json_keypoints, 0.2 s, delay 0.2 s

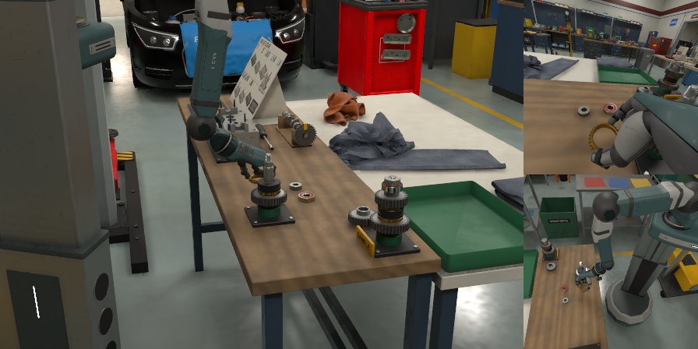R 349 -376 68, 52 -1 -86, -2 -100 0, 33, tips 15 12 125, 14 76 125, 6 44 68. Base. Camera -1202 -833 698, 90 26 -36, 27 -96 -2
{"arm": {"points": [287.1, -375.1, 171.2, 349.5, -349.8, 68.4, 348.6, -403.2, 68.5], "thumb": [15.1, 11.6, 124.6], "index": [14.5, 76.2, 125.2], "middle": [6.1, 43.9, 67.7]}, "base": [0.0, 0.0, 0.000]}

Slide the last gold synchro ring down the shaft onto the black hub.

{"arm": {"points": [254.2, -390.4, 262.0, 317.6, -377.8, 159.1, 313.8, -416.1, 159.3], "thumb": [15.5, 26.0, 123.4], "index": [16.0, 62.6, 123.1], "middle": [6.1, 43.9, 64.1]}}
